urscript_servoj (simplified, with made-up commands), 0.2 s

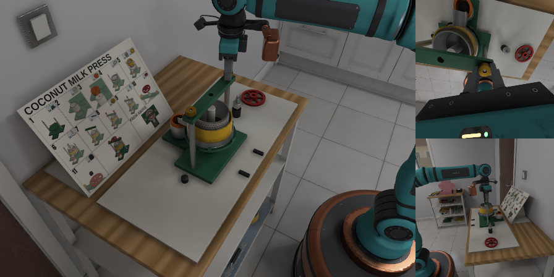R joints -19 1 89 0 90 168, 637 200 254, 0 0 -100, 53 -85 0, 25. Camera 183 838 792, 44 -53 -72, -77 -64 0
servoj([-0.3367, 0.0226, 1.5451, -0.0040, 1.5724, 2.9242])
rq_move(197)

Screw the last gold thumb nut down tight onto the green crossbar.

servoj([-0.3365, 0.0231, 1.5450, -0.0044, 1.5724, 2.7235])
rq_move(169)
